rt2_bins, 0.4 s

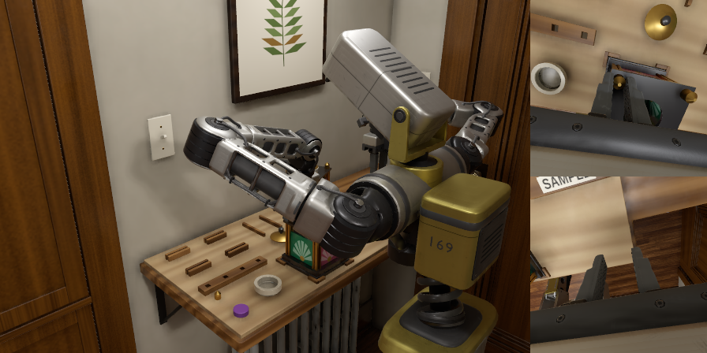R 320 -330 183, 0 1 -100, -5 -100 -1, 33. L 358 24 154, 25 -2 -97, -5 -100 1, 15. Base. Camera -369 841 702, 66 -66 -37, -71 -70 -2

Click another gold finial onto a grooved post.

0 128 128 128 128 128 128 179 128 128 125 128 128 128 183 128 128 128
